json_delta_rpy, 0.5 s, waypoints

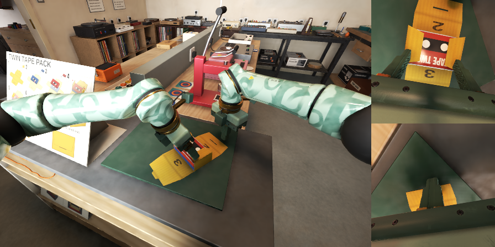R 628 -41 32, 3 -3 -100, -69 -72 1, 0. L 527 79 63, 30 -31 -90, -71 -70 0, 83. Base. Camera 194 16 425, 76 15 -63, 19 -98 0

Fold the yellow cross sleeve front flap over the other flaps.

{"right": {"position": {"x": 5.6, "y": -3.7, "z": -13.0}, "rotation": {"roll": 0.0, "pitch": -0.2, "yaw": 0.0}}, "left": {"position": {"x": 0.0, "y": 0.2, "z": -2.5}, "rotation": {"roll": -0.1, "pitch": 0.4, "yaw": 0.0}}}
